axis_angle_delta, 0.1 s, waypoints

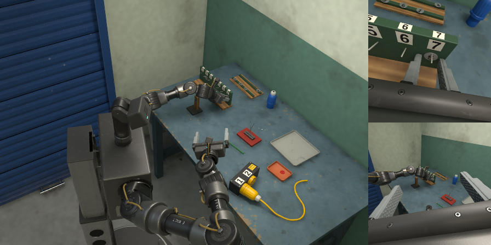R 400 -19 448, 34 94 -7, 90 -30 31, 110. L 682 611 70, 76 29 -58, 36 -93 0, 31. Base. Camera 43 -1031 1531, 17 70 -69, 98 -21 3

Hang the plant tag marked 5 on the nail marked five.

right position: 0.1 -0.1 0.0
left position: 0.0 0.0 0.0; rotation: -0.34 -0.81 0.48 0.1
base: -0.1 0.0 0.0
